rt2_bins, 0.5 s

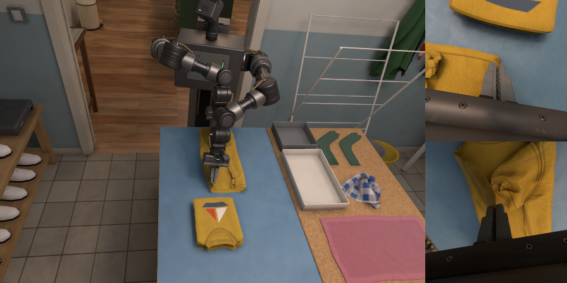R 429 75 933, 0 -4 -100, -18 98 -4, 3. L 709 91 874, 47 -1 -88, 14 -99 9, 3. Base. Camera 1542 33 1889, -73 3 -68, -7 99 11

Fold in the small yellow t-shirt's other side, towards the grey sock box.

0 122 158 103 128 128 128 254 126 136 118 115 125 121 255 128 128 128
